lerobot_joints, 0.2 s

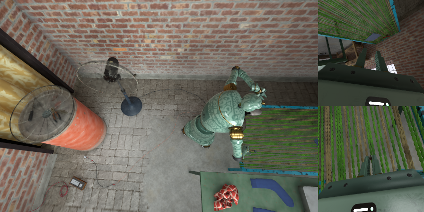R joints 36 39 -64 72 4 -32 -101, 540 -300 464, 63 2 -78, 5 -100 1, 9. L joints 76 70 -56 142 68 -78 40, 532 221 938, 77 -26 -58, 59 65 48, 26. Torso joints 179. Base. Camera -509 -578 2359, -7 40 -91, 100 9 -4
{"right_j1.pos": 35.9, "right_j2.pos": 38.7, "right_j3.pos": -64.1, "right_j4.pos": 71.6, "right_j5.pos": 4.1, "right_j6.pos": -32.2, "right_j7.pos": -100.7, "right_grip.pos": 8, "left_j1.pos": 76.4, "left_j2.pos": 70.4, "left_j3.pos": -55.9, "left_j4.pos": 141.7, "left_j5.pos": 67.9, "left_j6.pos": -77.9, "left_j7.pos": 40.4, "left_grip.pos": 24, "t1.pos": 179.0, "forward.pos": 0.0, "left.pos": 0.0, "turn_left.pos": 0.0}

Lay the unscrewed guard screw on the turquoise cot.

{"right_j1.pos": 28.7, "right_j2.pos": 34.3, "right_j3.pos": -54.3, "right_j4.pos": 66.7, "right_j5.pos": -18.0, "right_j6.pos": -24.8, "right_j7.pos": -93.2, "right_grip.pos": 0, "left_j1.pos": 76.4, "left_j2.pos": 70.3, "left_j3.pos": -55.9, "left_j4.pos": 141.6, "left_j5.pos": 67.9, "left_j6.pos": -77.9, "left_j7.pos": 40.4, "left_grip.pos": 24, "t1.pos": 179.0, "forward.pos": 0.0, "left.pos": 0.0, "turn_left.pos": 0.0}
